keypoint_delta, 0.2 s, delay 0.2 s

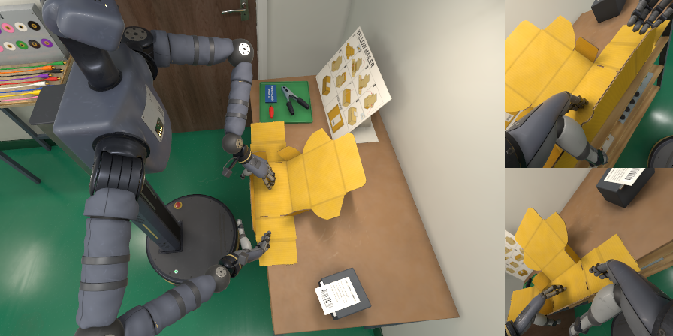R -33 951 329, 4 23 97, 80 58 -17, 96, tips 15 -12 123, 21 106 124, 4 106 125, -13 107 122, -28 104 102. L -26 1028 549, -9 100 4, -94 -10 33, 96, tips 16 8 123, 21 -106 124, 4 -106 125, -12 -107 121, -28 -103 103. Base. Camera 1901, -3 86 51, 100 4 0

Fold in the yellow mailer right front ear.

R417517501530503509537485488t500500499i500500500m500500500r500499500 L503508501491495502490503502t500499500i500499500m500498501r500500500l500499500 B500500500
